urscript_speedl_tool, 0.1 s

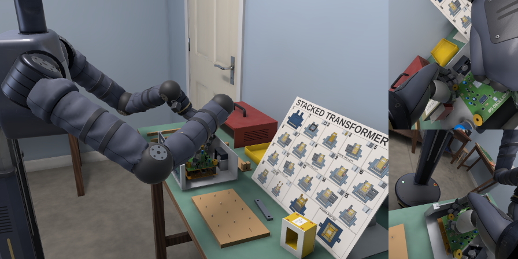R -26 504 998, 0 100 0, -89 0 45, 13, tips 14 32 124, 24 60 125, 6 60 125, -10 40 64, -21 39 58. L 18 504 1128, 0 100 0, -100 0 -5, 14, tips 15 -32 125, 23 -61 125, 6 -61 125, -10 -40 66, -22 -39 59. Base. Camera 1397, -1 37 93, 100 2 0

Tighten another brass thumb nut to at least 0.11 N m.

speedl(in_tool([0.000, 0.000, 0.000, 0.00, 0.00, 0.00]), a=5) # right
rq_move(231) # right
set_thumb([0.004, 0.065, -0.027]) # right
set_index([-0.005, -0.005, -0.014]) # right
set_middle([-0.005, -0.020, -0.014]) # right
set_ring([0.000, 0.000, 0.000]) # right
set_little([0.000, 0.000, 0.000]) # right
speedl(in_tool([0.000, 0.000, 0.000, 0.00, 0.00, 0.00]), a=5) # left
rq_move(226) # left
set_thumb([0.000, 0.000, 0.000]) # left
set_index([0.000, -0.022, 0.001]) # left
set_middle([0.010, -0.011, 0.001]) # left
set_ring([0.000, 0.000, 0.000]) # left
set_little([0.000, 0.000, 0.000]) # left
set_base([0.000, 0.000, 0.00])
